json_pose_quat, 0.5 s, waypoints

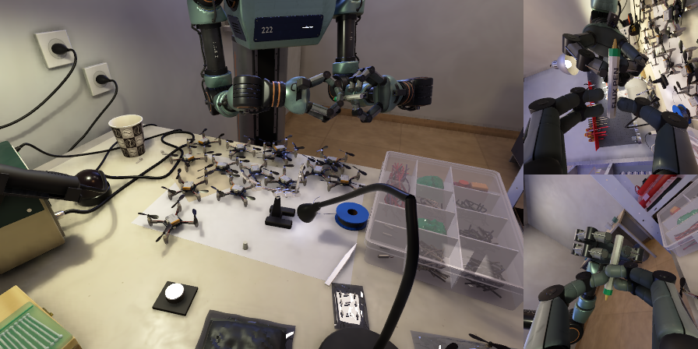R 439 -4 898, 31 95 -7, 61 -26 -75, 0, tips 0 -11 131, 12 1 128, -12 11 132. L 473 -4 911, 9 -99 11, 37 -6 -93, 16, tips 0 17 129, 12 -16 130, -12 -16 130. Camera 1019 -450 1134, -78 31 -55, 37 93 -1
{"right": {"position": [0.439, -0.004, 0.898], "rotation": [0.592, -0.718, -0.145, -0.338], "gripper": 0.000, "thumb": [0.000, -0.011, 0.131], "index": [0.012, 0.001, 0.128], "middle": [-0.012, 0.011, 0.132]}, "left": {"position": [0.473, -0.004, 0.911], "rotation": [0.172, 0.093, 0.662, -0.723], "gripper": 0.016, "thumb": [0.000, 0.017, 0.129], "index": [0.012, -0.016, 0.130], "middle": [-0.012, -0.016, 0.130]}}

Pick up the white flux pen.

{"right": {"position": [0.439, -0.003, 0.898], "thumb": [0.000, -0.003, 0.125], "index": [0.012, 0.002, 0.128], "middle": [-0.012, 0.000, 0.126]}, "left": {"gripper": 0.000, "thumb": [0.000, 0.016, 0.130], "index": [0.012, -0.008, 0.130], "middle": [-0.012, -0.008, 0.130]}}
